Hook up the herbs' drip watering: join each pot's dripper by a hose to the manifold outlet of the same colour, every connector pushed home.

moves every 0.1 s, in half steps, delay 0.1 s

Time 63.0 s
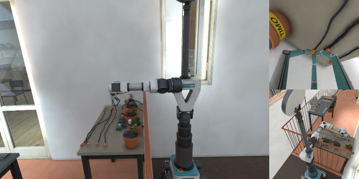C516 R430672702500587549401508486006t500480697i503502700m496502700e460585581

R510438489494472457500
R513442486493472456500
R514442485492472458500
R518444482490472457500
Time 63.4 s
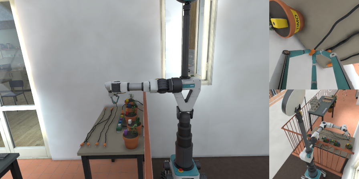C516 R432663700514587547409530471006t500480697i503502700m496502700e460585581

R519446480489472459500
R522448477487472458500
R524450474485472459500
R528454471483472458500
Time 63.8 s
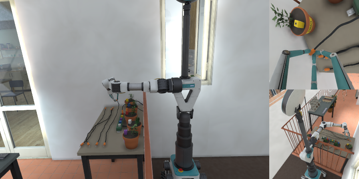C516 R436654697526585545424547455006t500480697i503502700m496502700e460584582

R528458469483474458500
R530460470482474460500
R531462468480474459500
R535464466477474460500
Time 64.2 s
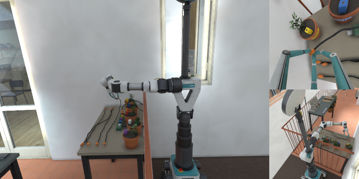C516 R440648692539582542444557440006t500480697i503502700m496502700e460584581

R534468463477476460500
R536470464476476462500
R536472464474476463500
R536474462472478462500
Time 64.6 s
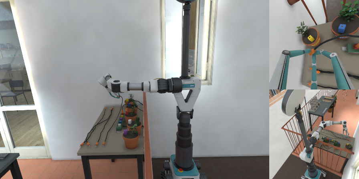C516 R446643686550577539466559427006t500480697i503502700m496502700e460583580

R538478463472478462500
R539480461471478464500
R539484461468480464500
R542486460468480464500
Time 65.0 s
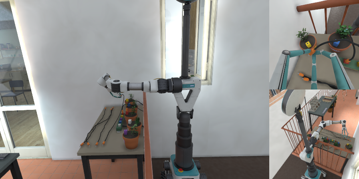C516 R453639680561571534488551415006t500480697i503502700m496502700e460582578

R542488460467480464500
R542490460466482465500
R542492460465482467500
R542494460463484466500
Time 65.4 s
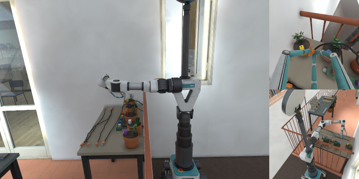C516 R460637674571564529506536407006t500480697i503502700m496502700e459581576

R542498460463484466500
R543500459462486468500
R544504457463488471500
R546510456466490474500
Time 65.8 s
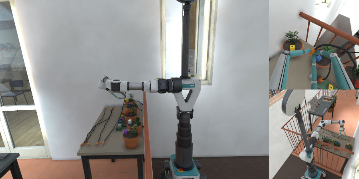C516 R467637667580556523519514403006t500480697i503502700m496502700e460580574

R545516458473492478500
R539518466481494484500
R529516472
R520510483494498495500
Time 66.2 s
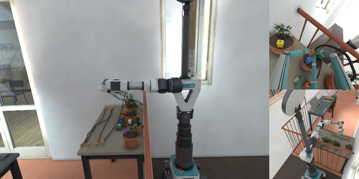C516 R473639661585549520524497403006t500480697i503502700m496502700e460578571

R512504490
hold
hold
R503498499499500502500
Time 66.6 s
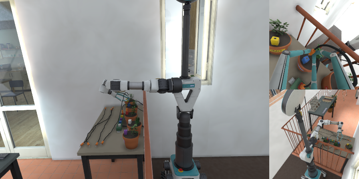C516 R475640659586548519524495403006t500480697i503502700m496502700e460578570

hold
hold
hold
hold
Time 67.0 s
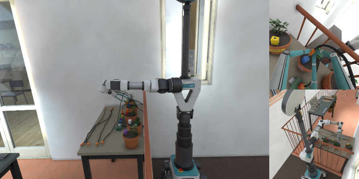C516 R475640659585549519524495403006t500480697i503502700m496502700e460578570

hold
hold
R503506499498498504500
R500514500495498506500
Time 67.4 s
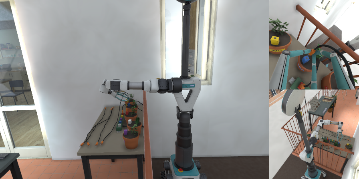C516 R475640659585549519525495403006t500480697i503502700m496502700e460578570

R498522499492496507500
R498524499492496507500
R503524499
R508520497
